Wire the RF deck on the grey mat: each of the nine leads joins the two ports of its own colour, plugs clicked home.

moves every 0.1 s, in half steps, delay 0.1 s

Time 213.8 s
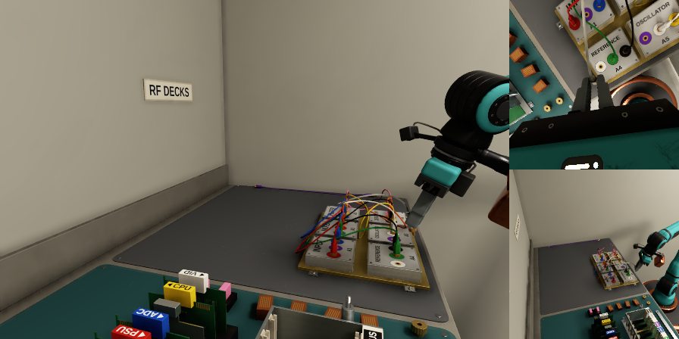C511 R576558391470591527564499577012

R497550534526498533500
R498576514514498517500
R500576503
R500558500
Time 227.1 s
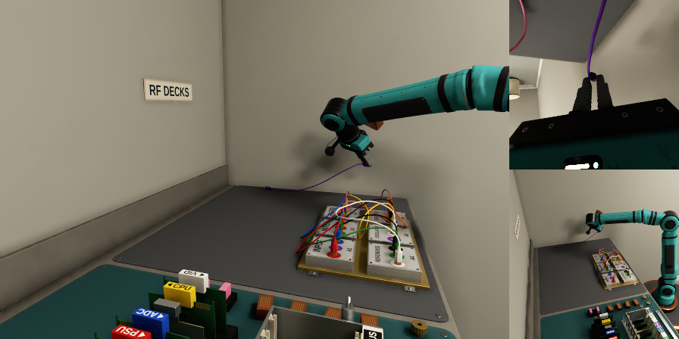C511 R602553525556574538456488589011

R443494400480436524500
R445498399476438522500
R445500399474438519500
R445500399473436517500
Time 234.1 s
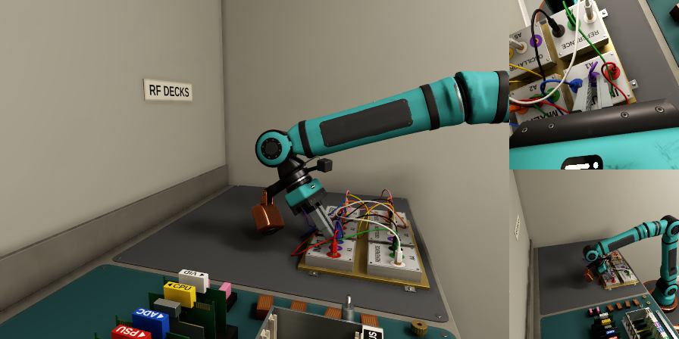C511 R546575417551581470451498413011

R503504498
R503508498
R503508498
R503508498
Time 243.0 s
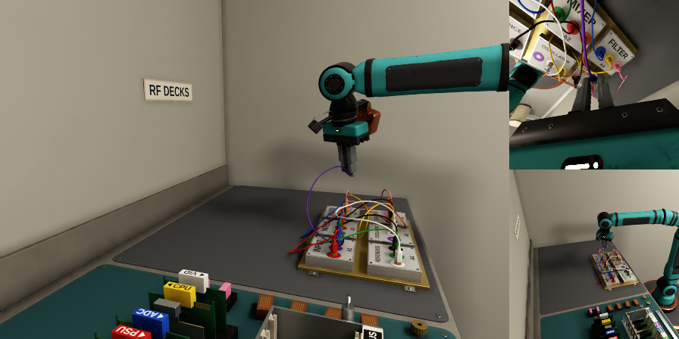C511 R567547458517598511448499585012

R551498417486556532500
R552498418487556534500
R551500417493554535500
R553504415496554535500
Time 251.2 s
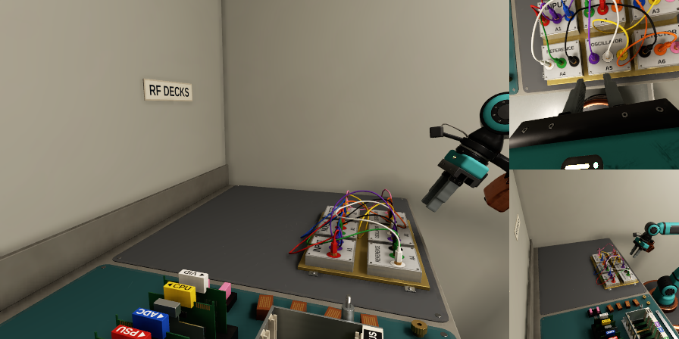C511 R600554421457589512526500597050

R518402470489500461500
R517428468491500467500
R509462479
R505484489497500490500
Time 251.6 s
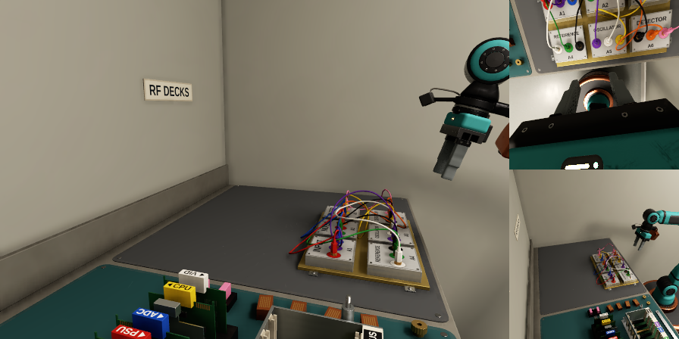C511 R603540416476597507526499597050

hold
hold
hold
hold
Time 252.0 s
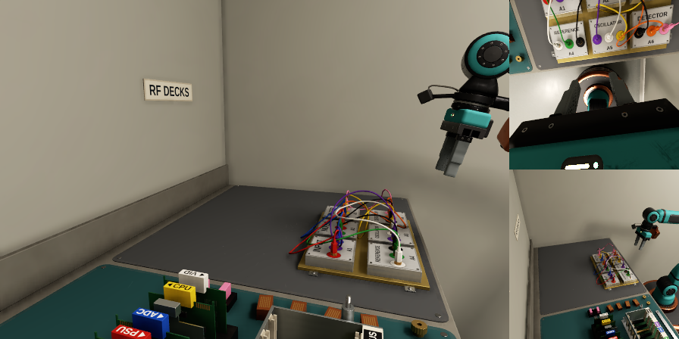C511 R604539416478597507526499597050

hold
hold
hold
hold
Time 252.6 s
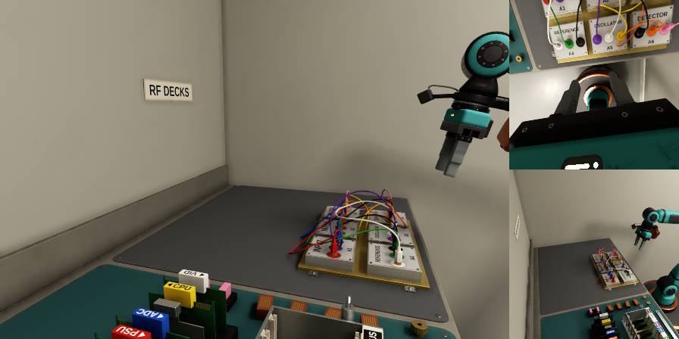C511 R604539416478597507526499597050

done
